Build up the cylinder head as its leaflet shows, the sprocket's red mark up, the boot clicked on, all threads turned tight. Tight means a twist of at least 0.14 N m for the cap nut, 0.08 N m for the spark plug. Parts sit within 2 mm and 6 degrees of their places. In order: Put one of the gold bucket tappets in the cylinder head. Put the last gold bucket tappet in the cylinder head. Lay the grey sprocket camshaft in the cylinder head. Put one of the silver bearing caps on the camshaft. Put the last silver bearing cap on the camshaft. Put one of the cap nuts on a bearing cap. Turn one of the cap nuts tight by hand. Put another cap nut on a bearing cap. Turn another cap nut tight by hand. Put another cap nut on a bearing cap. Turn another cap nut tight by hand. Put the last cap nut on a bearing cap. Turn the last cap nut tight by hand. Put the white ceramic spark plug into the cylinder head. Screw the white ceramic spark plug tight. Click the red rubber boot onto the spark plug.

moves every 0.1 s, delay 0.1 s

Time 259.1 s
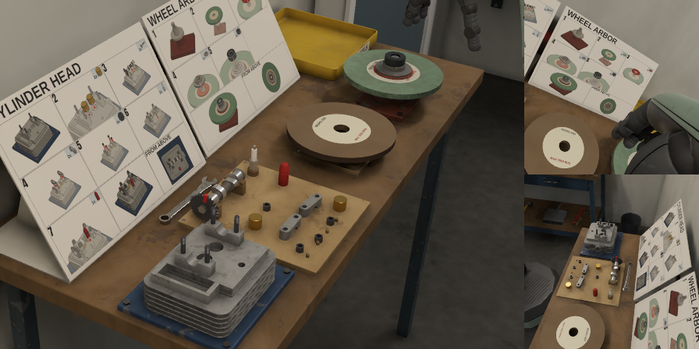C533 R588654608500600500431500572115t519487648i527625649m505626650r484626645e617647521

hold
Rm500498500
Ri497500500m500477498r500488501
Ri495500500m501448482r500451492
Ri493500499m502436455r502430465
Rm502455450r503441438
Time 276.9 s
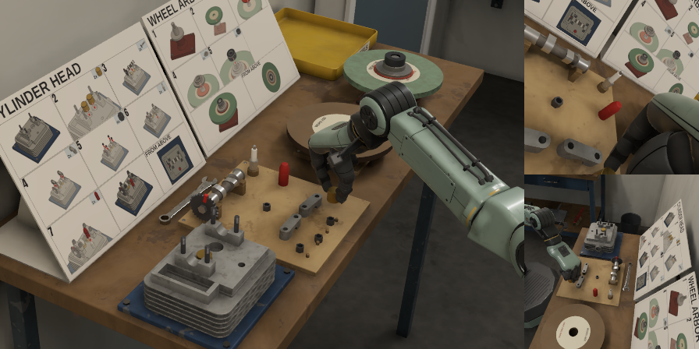C533 R542716571514599510443500582007t520539648i521576650m508552577r487550569e606671474

R468478464500492500500
R467478465499492500500
R467478465499492500500
R467477464499491500500
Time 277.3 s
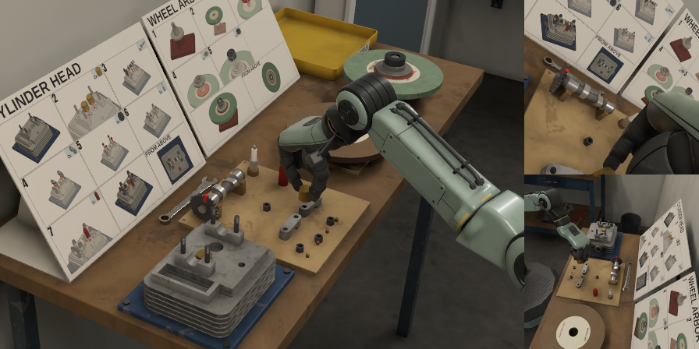C533 R528706556513598512434499575007t520539648i522576650m508553576r486551568e603671471

R467478464499491500500
R467477464499492500500
R467477464499492500500
R468478465499492500500
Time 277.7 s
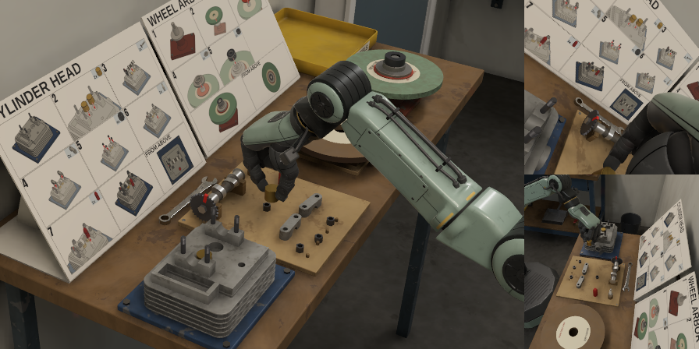C533 R513696541512598514425500566007t520539648i522576650m508553576r486551568e597670469

R468481465499492500500
R468486465500492500500
R473501471500492500500
R483521481499493500500
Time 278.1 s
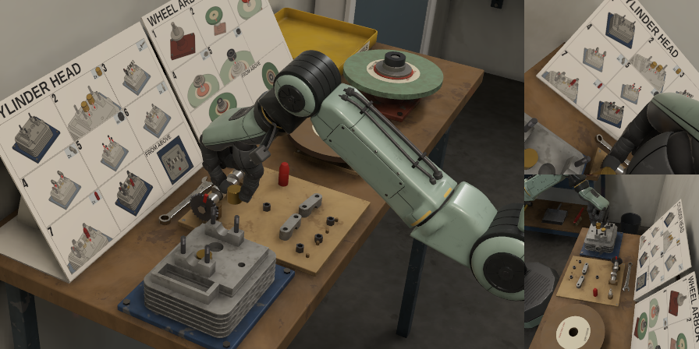C533 R498688526510598515417500556007t520539648i522576650m508553576r486551568e589668468

R493531491499494501500
R499530498499495501500
R501524501500497501500
R500518500
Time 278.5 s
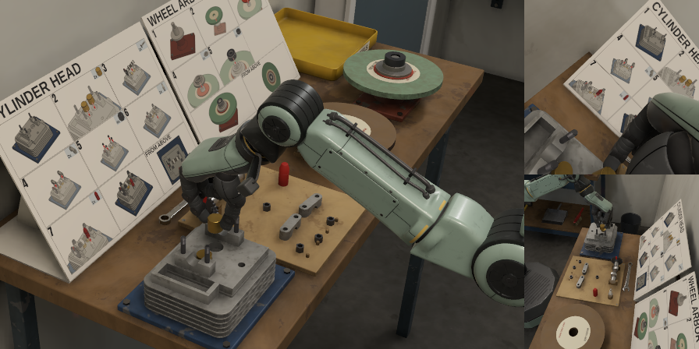C533 R493699520509598515413501548007t520539648i522576650m508553576r486551568e590669466

R500512500
hold
hold
hold
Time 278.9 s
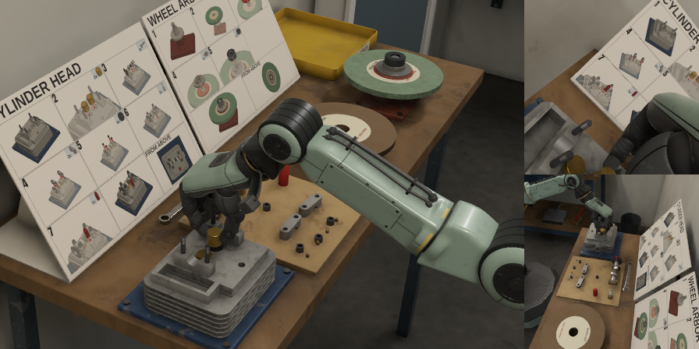C533 R493704520509598516412500548007t520539648i522576650m508553576r486551568e592669465

R501500500t503515496m500501500r500501500
Rt503514496i501485496
R501501500500499501500t502512497i501487496
R502501500500499503500t501511497i501488497
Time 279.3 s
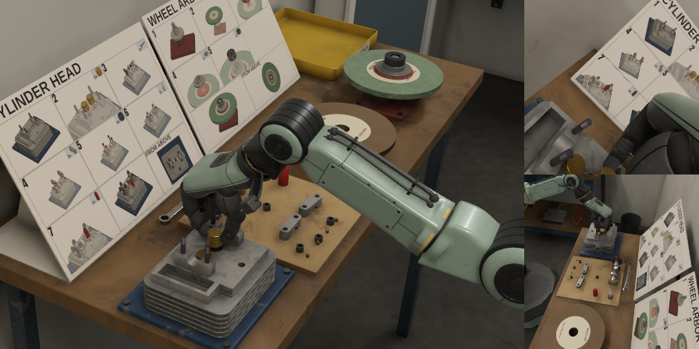C533 R493704521508598516412500548007t521539649i521576650m508554576r486552568e592669465

R502502500i502489497
R501504500t501510497
R500505500
R500505500t501509498i501490497
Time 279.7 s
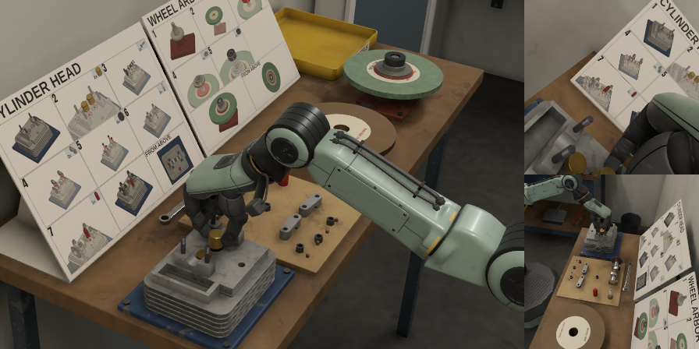C533 R494705521506599516412497547008t521538649i521576650m508554576r486552568e594670465

R500504500
R501503500
R501502500
hold
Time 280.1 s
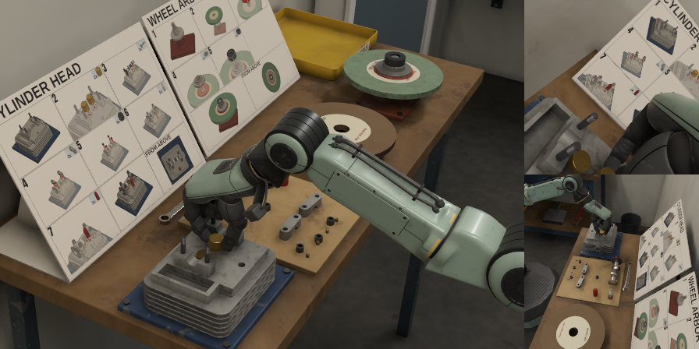C533 R494707521506599516412497547008t521538649i521576650m509554576r486552568e595670464

R500501500t500509498
hold
Rt500507498i501493498
Rt500502499i500498499
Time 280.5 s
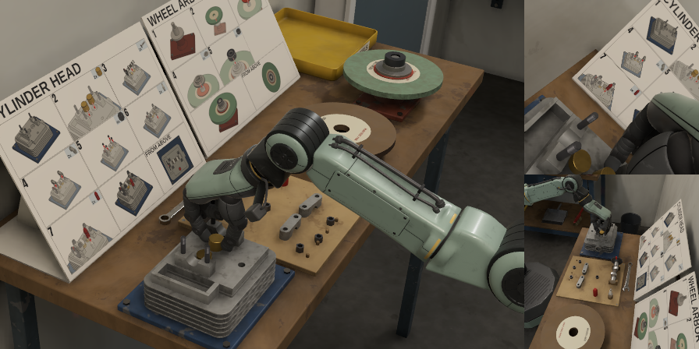C533 R494707521506599516412497547008t521538649i521576650m509554576r486552568e595670465

Rt501500500i500501500
Rt500499500
Rt500499500
Rt500498500i500500499
